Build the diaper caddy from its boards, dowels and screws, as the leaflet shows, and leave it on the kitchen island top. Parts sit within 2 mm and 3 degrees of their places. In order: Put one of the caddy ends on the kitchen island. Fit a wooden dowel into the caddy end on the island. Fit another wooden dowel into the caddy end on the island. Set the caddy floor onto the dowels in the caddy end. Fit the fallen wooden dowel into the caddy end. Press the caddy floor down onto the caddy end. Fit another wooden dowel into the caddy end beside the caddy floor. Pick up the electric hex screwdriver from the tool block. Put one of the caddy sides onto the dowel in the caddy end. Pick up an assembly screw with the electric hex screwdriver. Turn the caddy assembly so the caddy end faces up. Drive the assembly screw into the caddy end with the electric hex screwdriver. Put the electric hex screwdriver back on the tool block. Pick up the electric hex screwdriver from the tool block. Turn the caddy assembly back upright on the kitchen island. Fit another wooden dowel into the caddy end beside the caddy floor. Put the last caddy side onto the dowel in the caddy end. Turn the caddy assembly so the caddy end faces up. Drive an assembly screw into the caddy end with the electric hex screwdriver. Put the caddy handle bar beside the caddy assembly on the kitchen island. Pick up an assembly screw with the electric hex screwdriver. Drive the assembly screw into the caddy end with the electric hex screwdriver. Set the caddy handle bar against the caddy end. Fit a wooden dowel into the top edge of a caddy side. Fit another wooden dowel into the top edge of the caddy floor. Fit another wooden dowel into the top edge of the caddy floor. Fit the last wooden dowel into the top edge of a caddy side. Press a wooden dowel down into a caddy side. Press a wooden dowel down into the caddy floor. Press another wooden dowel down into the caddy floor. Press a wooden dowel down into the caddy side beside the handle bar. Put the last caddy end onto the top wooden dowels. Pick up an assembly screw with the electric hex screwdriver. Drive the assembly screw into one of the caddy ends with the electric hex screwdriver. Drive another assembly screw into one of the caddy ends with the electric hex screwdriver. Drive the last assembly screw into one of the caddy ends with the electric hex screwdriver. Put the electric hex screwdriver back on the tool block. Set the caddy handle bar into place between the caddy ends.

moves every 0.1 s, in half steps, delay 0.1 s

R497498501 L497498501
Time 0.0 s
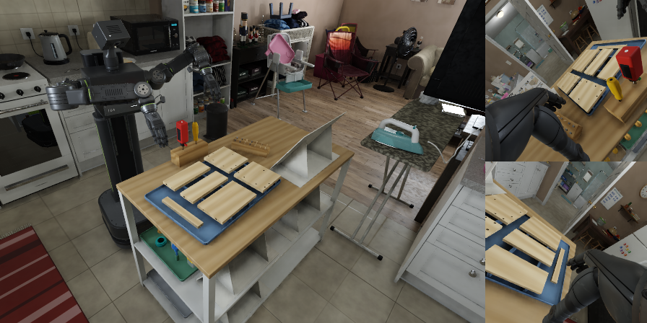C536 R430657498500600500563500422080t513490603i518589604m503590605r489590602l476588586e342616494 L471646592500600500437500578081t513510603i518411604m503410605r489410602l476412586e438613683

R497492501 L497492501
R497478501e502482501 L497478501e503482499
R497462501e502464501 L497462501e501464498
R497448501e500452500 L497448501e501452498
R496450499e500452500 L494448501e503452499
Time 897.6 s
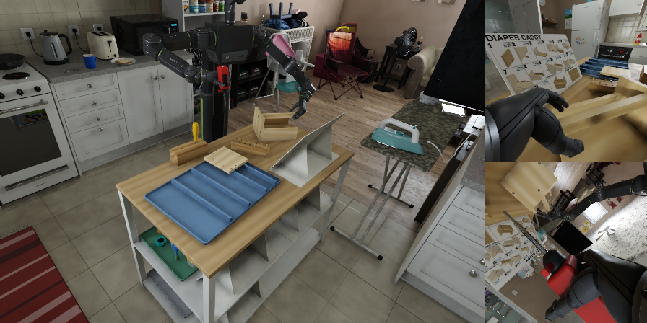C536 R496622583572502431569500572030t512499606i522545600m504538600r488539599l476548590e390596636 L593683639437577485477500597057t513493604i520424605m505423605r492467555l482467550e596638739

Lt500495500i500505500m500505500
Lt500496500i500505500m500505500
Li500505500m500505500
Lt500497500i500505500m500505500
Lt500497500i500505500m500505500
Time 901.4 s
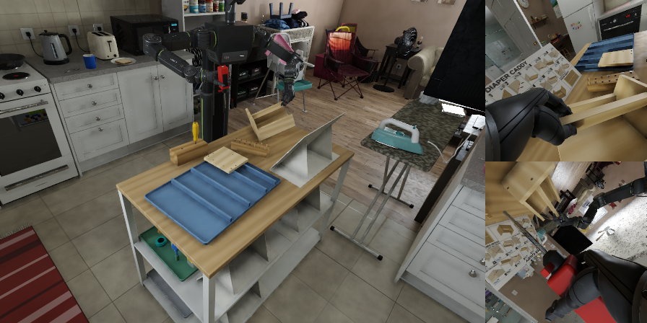C536 R496622583572502431569500572030t512499606i522545600m504538600r488539599l476548590e390596636 L572662634480598495477500597008t513472604i520451606m505451605r492465547l482465543e600627731

L421454477509506462500r499499500e488460409
L425460475508512464500e488440404
L430464471507518466500e487424406
L442470472506524470500e487426420
L455474474504530476500e487432438
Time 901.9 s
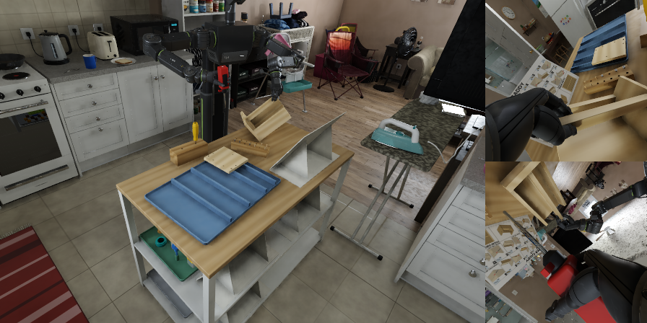C536 R496622583572502431569500572030t512499606i522545600m504538600r488539599l476548590e390596636 L557655629506600501486500599008t513472604i520451606m505451605r491464547l482465543e598616712

L465478476502534480500e490440454
L470480480500536483500e489452463
L473482483499538484500e491466474
L473482486499538487500e490478479
L476484488498538489500e493484485
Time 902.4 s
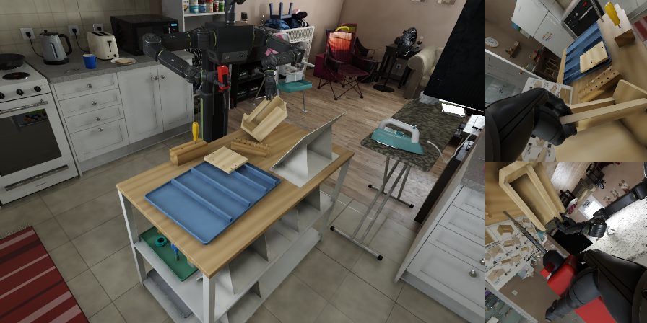C536 R496622583572502431569500572030t512499606i522545600m504538600r488539599l476548590e390596636 L551652623520598498512500599009t513472604i520451606m505451605r491464547l482465543e595606705

L480486491497538491500e495486489
L486488493497540493500
L490490493498540496500
L496492492498540499500
L498492492498540499500
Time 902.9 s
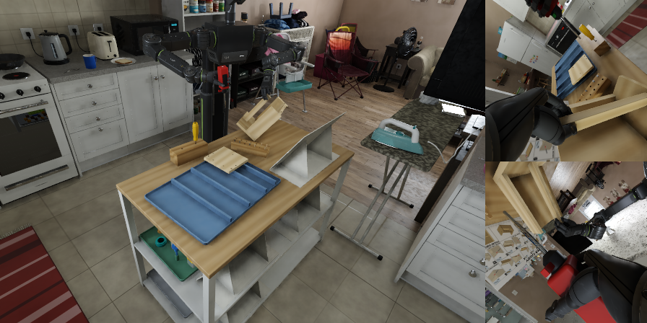C536 R496622583572502431569500572030t512499606i522545600m504538600r488539599l476548590e390596636 L548651620523597490540499591009t513472604i520451606m505451605r491464547l482465543e595604704

L500492493498540499500
L499492494497540498500
L498492496497540498500
L498490496497540498500
L498490499498540499500
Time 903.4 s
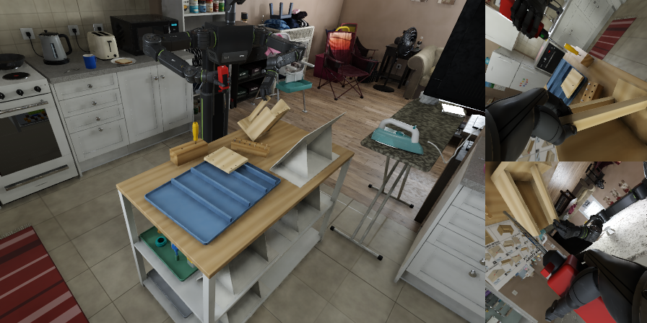C536 R496622583572502431569500572030t512499606i522545600m504538600r488539599l476548590e389596636 L548651618521596482566500575008t513472604i520451606m505451605r491464547l482465543e596604705

L498490499498540499500
L498492499498540499500
L498492499498540499500
L501492498497540498500
L500492500496542499500e491508489
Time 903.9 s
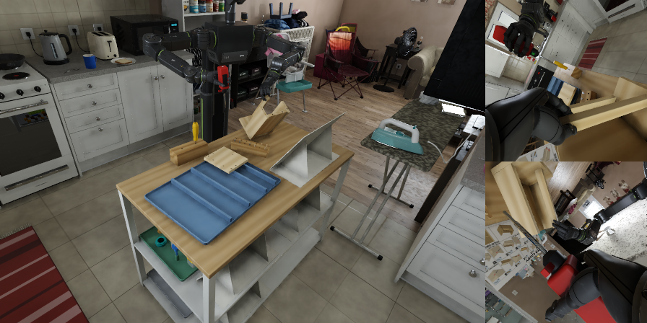C536 R496622583572502431569500572030t512499606i522545600m504538600r488539599l476548590e389596636 L548651616515596476585500553008t513472604i520451606m505451605r491464547l482465543e595605704

L502492501496542499500e491506489
L502492504497540501500
L502492504497540498500
L502492504497540498500
L503492502497540498500
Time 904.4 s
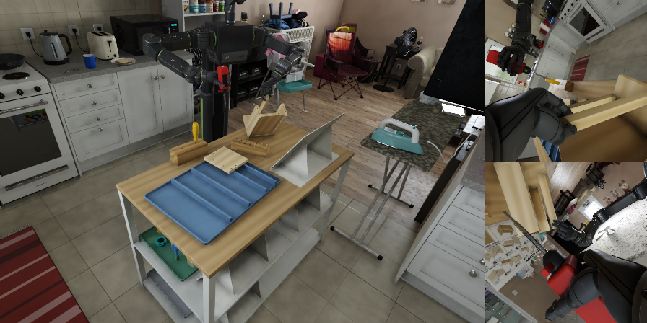C536 R496622583572502431569500572030t512499606i522545600m504538600r488539599l476548590e389596636 L548651615508595470597500525008t514472604i520451606m505451605r491464547l482465543e593607702

L505492503497540501500
L507494505496540499500
L507494507496540499500
L508496513493540500500
L510498521490538500500
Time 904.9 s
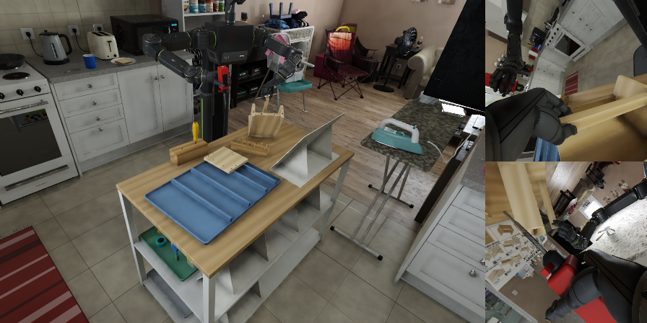C536 R496622583572502431569500572030t512499606i522545600m504538600r488539599l476548590e389596636 L549651615498594467600500495008t514472604i520451606m505451605r491464547l482465543e590610698

L516506540482532502500
L519512560473524503500e540524562
L521518578465514505500e553538595
L521520590464506507500e552546614
L520528594461502507500
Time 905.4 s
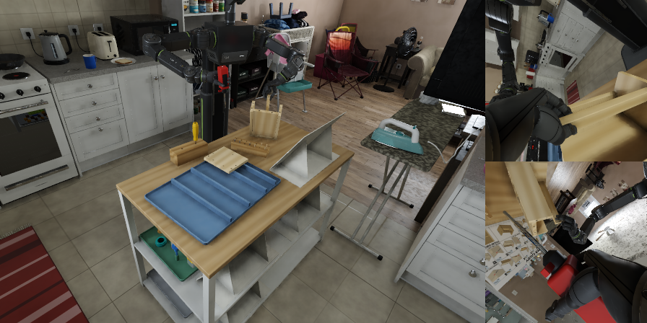C536 R496622583572501431569500572030t512499606i522545600m504538600r488539599l476548590e389596636 L552654626489586450598500478008t514472604i520451606m505451606r491464547l482465543e598616712

L521534590463500508500
L519536579465500508500t506459473i495526486m498523485
L517534567470500508500
L514530554475500505500
L513526541481500504500
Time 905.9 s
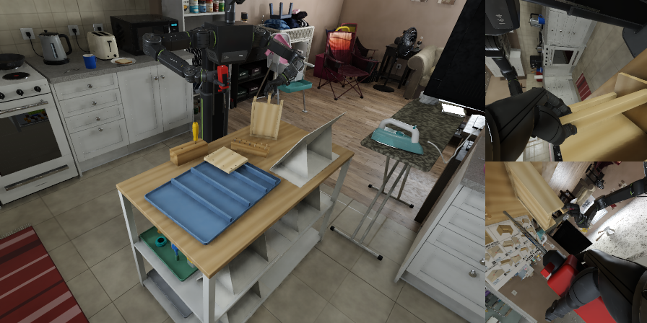C536 R496622583572501431569500572030t512499606i522545600m504538600r488539599l476548590e390596636 L556659642485570430598500478008t514472604i520451606m505451606r491464547l482465543e603624737

L509520528486500503500
L507516517491500503500
L503510509
hold
hold
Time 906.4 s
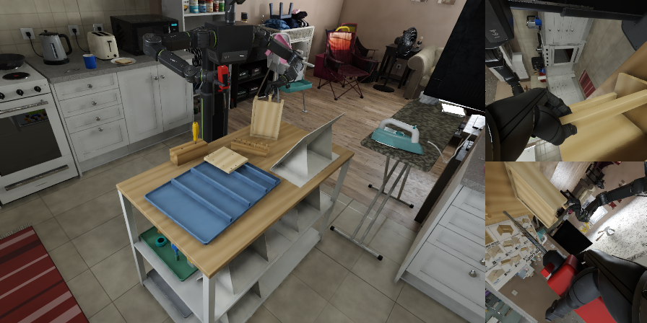C536 R496622583572502431569500572030t512499606i522545600m504538600r488539599l476548590e390596636 L557661646483564425598499478008t514472604i520451606m505451606r491464547l482465543e603626743

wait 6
L501498503500500500500
hold
hold
hold
L499498504
hold
hold
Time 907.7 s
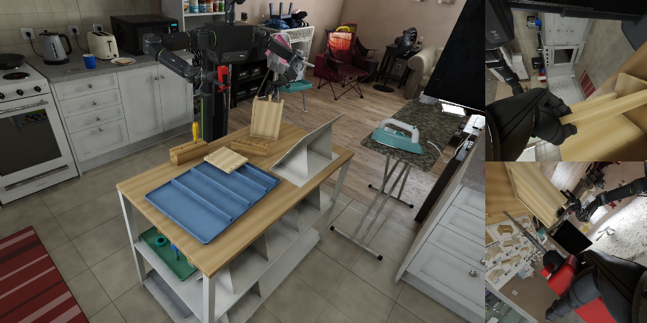C536 R496622583572502431569500572030t512499606i522545600m504538600r488539599l476548590e390596636 L557661646483564425597499478008t514472604i520451606m505451606r491464547l482465543e603626744

hold
Lt504465480i496521489m498519488
Lt501485495i499509497m499508496
Lt500501500i500499500m500499500
Lt500501500
Lt500501500i499498500m500498500
Lt500501500i499498500m500498500
Lt500504499i499495499m500495499r500500501l500500501
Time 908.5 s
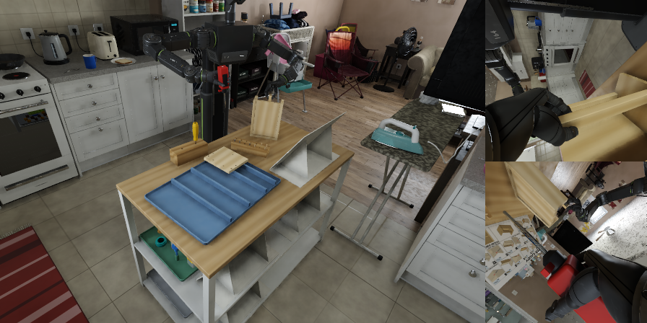C536 R496622583572502431569500572030t512499606i522545600m504538600r488539599l476548590e390596636 L557660646483564425598499478014t514475604i520448606m506449606r491464547l482465543e603626744

Lt499509499i500491499m500491499l501502502
Lt499511500i500489499m500489499r500502505l501502505
Lt499508501r500501503l500501503
Ll500500502
Lt500501500r500500502l500500501
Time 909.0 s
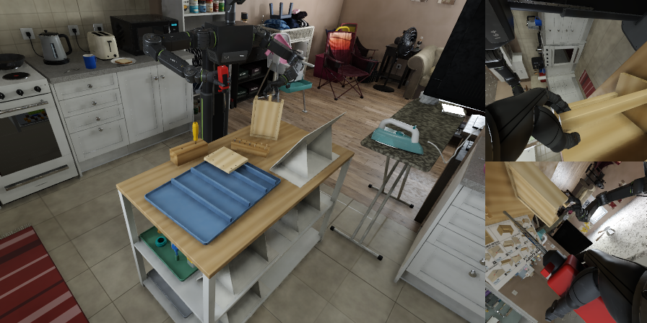C536 R496622583572502431569500572030t512499606i522545600m504538600r488539599l476548590e390596636 L557660646483564425597499478036t513485604i520437605m506437605r491466551l482467547e603626744

hold
L502494511t500499500l500500501
L507486522500498500500r500500502l500500501
L510472541l501500501
L511458554r500500502l501500501
L511458554l501500501
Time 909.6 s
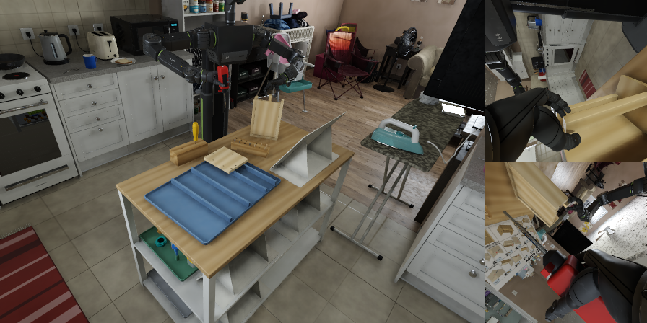C536 R496622583572502431569500572030t512499606i522545600m504538600r488539599l476548590e390596636 L558657651484564425598499479036t513485605i519436605m506436605r491466554l482467549e604623749

L508464545l500500501
L506478526r500500501l500500501
hold
hold
hold
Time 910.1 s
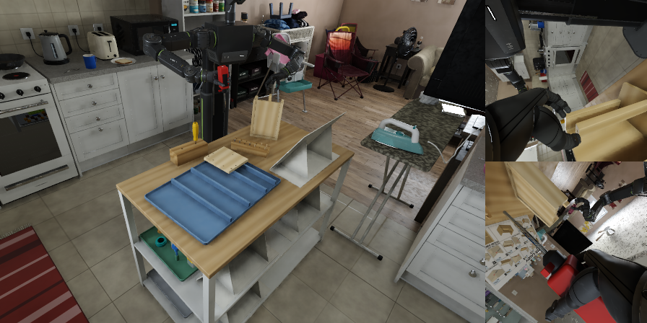C536 R496622583572502431569500572030t512499606i522545600m504538600r488539599l476548590e390596636 L560652657484564425598499479036t513485605i519436605m506436605r491466555l482467550e605620755

L499500504
hold
hold
hold
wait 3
R499490504e501492498 L499490502e502490497
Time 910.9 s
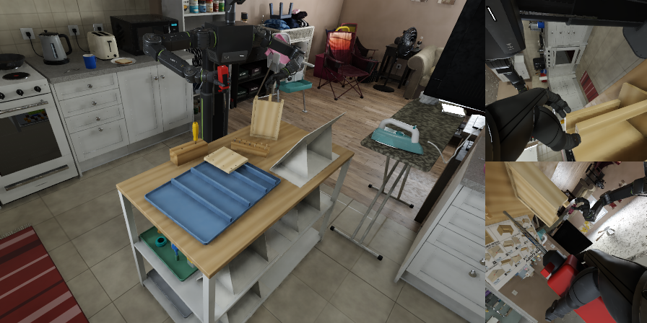C536 R496622583572502431569500572030t512499606i522545600m504538600r488539599l476548590e390596636 L560652657484564425598499479036t513485605i519436605m506436605r491466555l482467550e605620755

R499474504e501478498 L499476502e501476498
R499456504e501462498 L501456503e501460498
R501440503e501452498 L499442504e501450498
R501436503e500448500 L499438504e501446498
R501440503e501448498 L499442504e501448498
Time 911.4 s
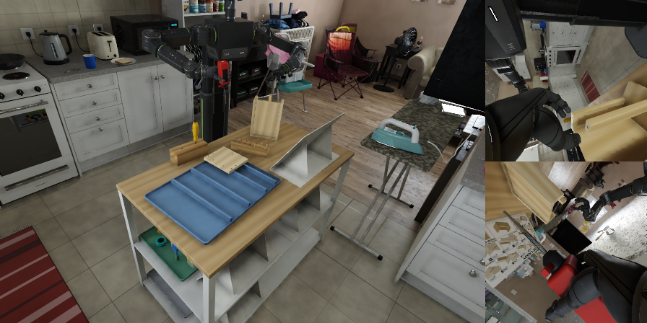C536 R496613583572502431569500572030t512499606i522545600m504538600r488539599l476548590e389588636 L559643657484564425598499479036t513485605i519436605m506436605r491466555l482467550e605612755

R499450504e502450497 L501450503e499450497
R499464504e503454495 L501466503e498458499
hold
R501492503
R501498503
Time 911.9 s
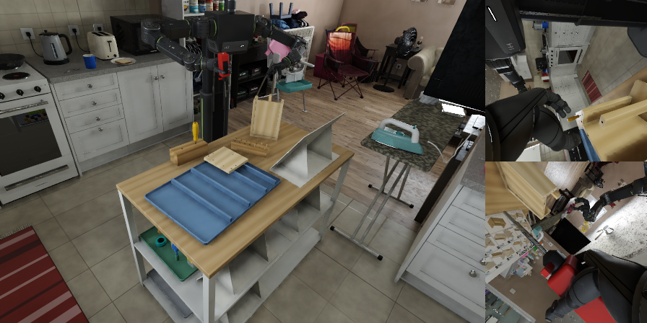C536 R496607583572502431569500572030t512499606i522545600m504538600r488539599l476548590e390580636 L559637657484564425598499479036t513485605i519436605m506436605r491466555l482467550e605604755

hold
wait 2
B500498500
B502493501
B504485502
L497498498 B506476503
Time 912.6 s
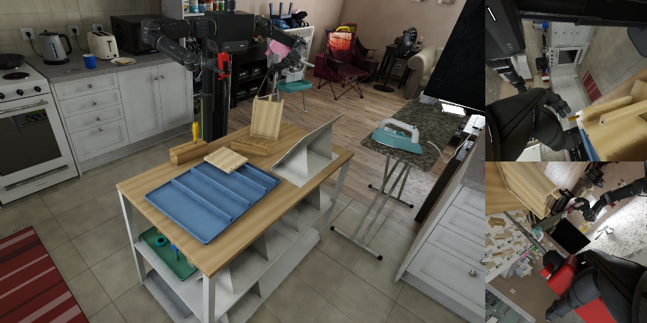C536 R496606582572501431569500572030t512499606i522545600m504538600r488539599l476548590e388580633 L559637656484564425598500479036t513485605i519436605m506436605r491466555l482467550e603604753

B507468503
B509460504
B511454505
B512448506
B513444507
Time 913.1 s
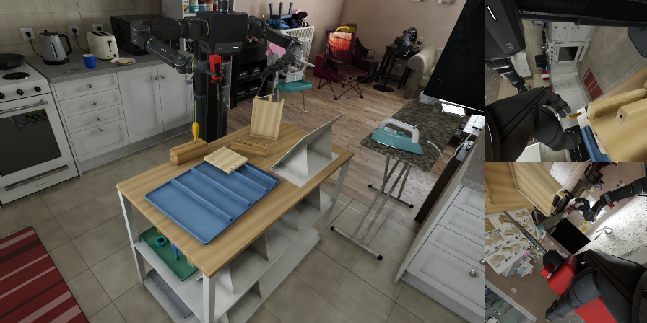C536 R484607567573502432568500573030t512499606i522545600m504538600r488539599l476548590e375580615 L547637641485564425598499480036t513485605i519436605m506436605r491466555l482467550e589604738

B514440507
B515437507
B515435507
B516435507
B516435507
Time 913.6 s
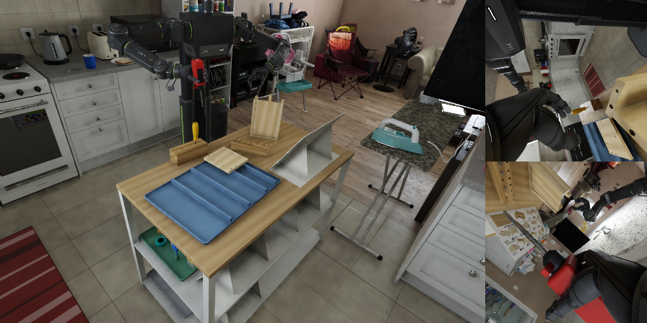C536 R467607541575502434566500575030t512499606i522545600m504538600r488539599l476548590e357580586 L527637618487564424599500483036t513485605i519436605m506436605r491466555l482467550e567604715

B515437507
B514440507
B513444507
B512448506
B511454505
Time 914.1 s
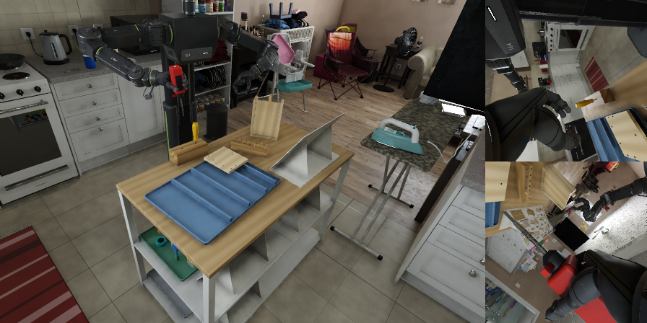C536 R451607516577502436564500577030t512499606i522545600m504538600r488539599l476548590e340580559 L509637594489564424599499485036t513485605i519436605m506436605r491466555l482467550e547604693

B509461504
B507468504
B506476503
B504484502
B502492501
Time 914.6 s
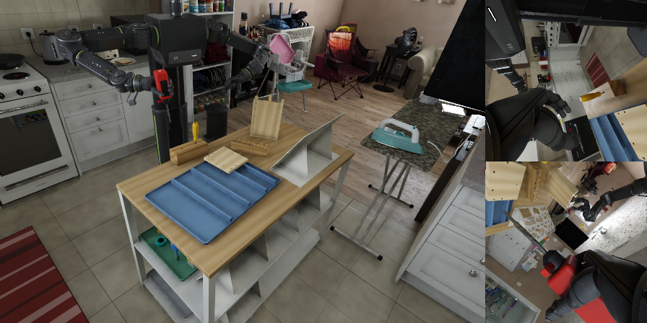C536 R442607502578502437563500578030t512499606i522545600m504538600r488539599l476548590e332580546 L499637580490564424599499487036t513485605i519436605m506436605r491466555l482467550e537604682

hold
hold
hold
hold
hold
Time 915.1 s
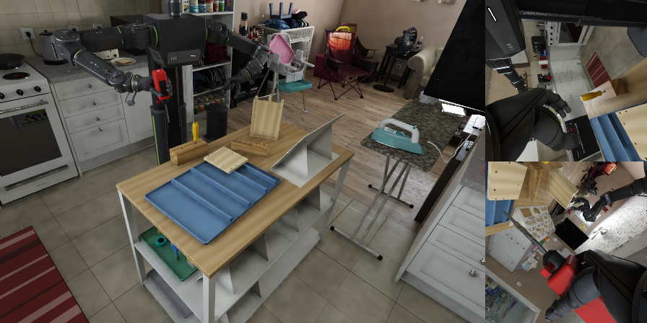C536 R442607501578502437563500578030t512499606i522545600m504538600r488539599l476548590e331580545 L499637580490564424599500487036t513485605i519436605m506436605r491466555l482467550e537604681

L515510493506488499500t500495500i500503500m500504500
L533524484511474498500i500504500
L553540473517454497500t500495500m500504500
L566552465518440498500t500496500i500504500m500504500
L567558459516430501500i500504501
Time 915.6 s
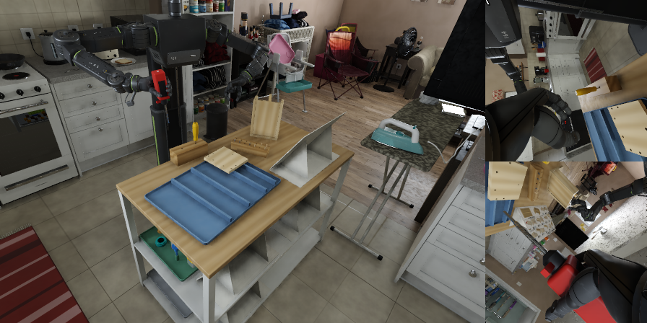C536 R442607501578502437563500578030t512499606i522545600m504538600r488539599l476548590e331580545 L505642576504570428600499504028t513480605i519440605m506440605r491466556l482467550e537605679

L564560457513426506500t500489497i500504499m500504499r500500499
L556560458505426511500t500499500i500501500m500501500r500501500
L549560461497426518500i500501500
L547562464488430524500
L544564467482434529500
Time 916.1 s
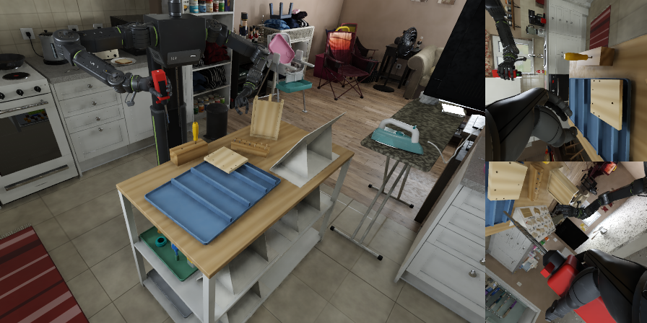C536 R442607501578502437563500578030t512499606i522545600m504538600r488539599l476548590e331580545 L519655567532576443584504554021t513476604i519443605m506444605r491467555l482467550e535611675

L548570477477442537500
L549574485476452545500r500499500
L539562496482468541500
L526542498491484530500e516476477
L509526497498496523500e543426452
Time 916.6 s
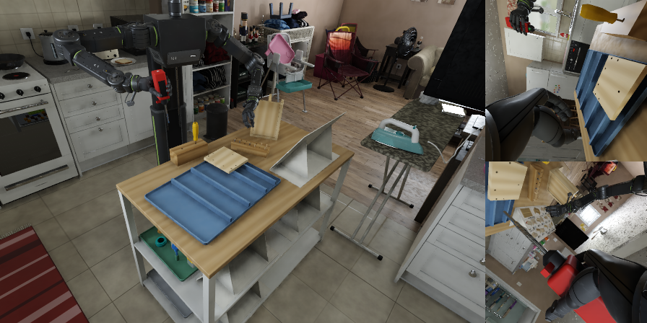C536 R442607501578502437563500578030t512499606i522545600m504538600r488539599l476548590e331580545 L528669562530578445555533577021t513477605i519444605m506443605r491466555l482467550e530619674

L521522505502496518500e555392438
L531522512505494518500e546394434
L535520517506494516500
L524520514506498516500
L523526516514498522500
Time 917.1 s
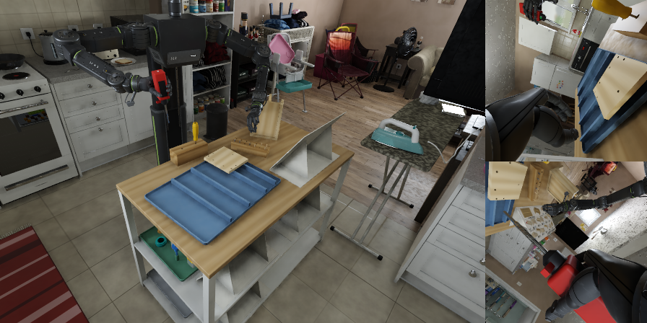C536 R442607501578502437563500578030t512499606i522545600m504538600r488539599l476548590e331580545 L533675563521582447547539579021t513477605i519444605m506443605r491466556l482467550e538601662

L531538519529498532500
L543548525548492536500e496438397
L549554534560484532500e487446399
L548554540563478524500e483466420
R499496504 L540548545556476514500e484482445
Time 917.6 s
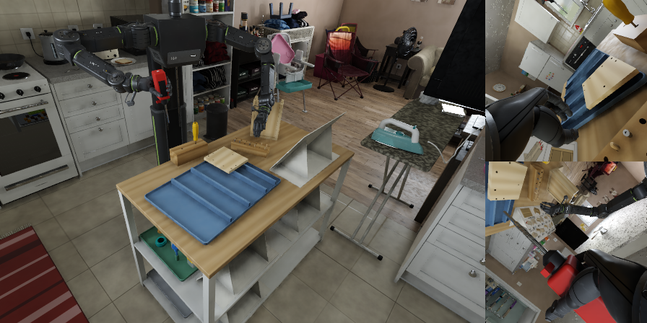C536 R442607501578502437563500578030t512499606i522545600m504538600r488539599l476548590e331580545 L540685568503596472535525590021t513477605i519444605m506443605r491466556l482467550e537590645

L530538540546478507500e488498468
L520530534532482503500e493506483
L515520525522486500500e495508489
L507512515e497508493
Le498502496
